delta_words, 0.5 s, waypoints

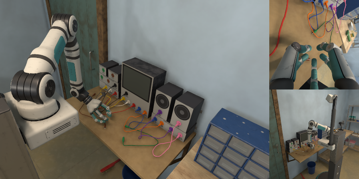R -128 782 841, 75 62 -25, -34 2 -94, 36, tips 0 -25 146, 25 -8 147, 15 21 147, -16 21 147, -25 -8 147. Base. Camera 853, 4 55 83, 100 -7 0

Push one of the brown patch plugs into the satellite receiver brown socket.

R down 4 near 4 tipaway 9 cw 35 tipright 5 close 1t500500500i500500499m500500500r500500500l499500500 B500500500
